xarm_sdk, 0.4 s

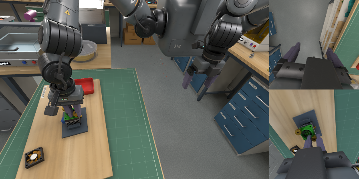R 352 -556 98, 0 0 -100, -4 100 0, 19. L 315 -58 181, 0 0 -100, 0 -100 0, 94. Base. Camera 665 -399 520, -70 15 -70, 15 99 7
right.set_servo_cartesian([352.0, -555.5, 98.3, 180.0, 0.0, -177.5])
right.set_gripper_position(168)
left.set_servo_cartesian([315.1, -58.1, 181.3, -179.9, 0.0, 0.0])
left.set_gripper_position(850)
base.move(0.0, 0.0, 0.0)

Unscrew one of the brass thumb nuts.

right.set_servo_cartesian([352.7, -556.4, 98.4, 180.0, 0.0, -126.4])
right.set_gripper_position(0)
left.set_servo_cartesian([315.3, -58.2, 181.2, -180.0, 0.0, 0.0])
base.move(0.1, 0.1, 0.0)
